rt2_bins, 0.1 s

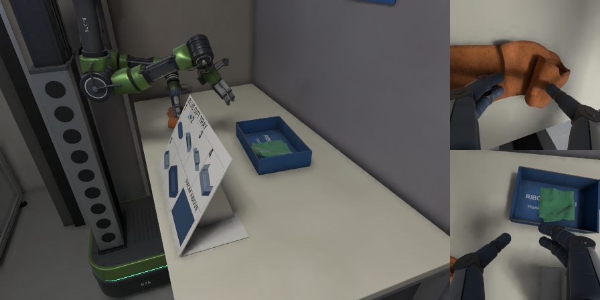R 462 -224 201, 50 0 -87, 16 -98 9, 42, tips 0 -30 145, 12 29 147, -12 29 146. L 309 53 38, -2 -32 -95, -6 -95 32, 64, tips 0 41 145, 12 -40 147, -12 -40 147. Base. Camera 156 -1223 625, 24 81 -53, 95 -30 -4

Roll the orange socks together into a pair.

0 128 128 128 128 128 128 168 128 128 128 128 128 128 128 128 128 128 128 127 124 128 128 124 128 128 128 128 128 128 128 128 128 128 128 128
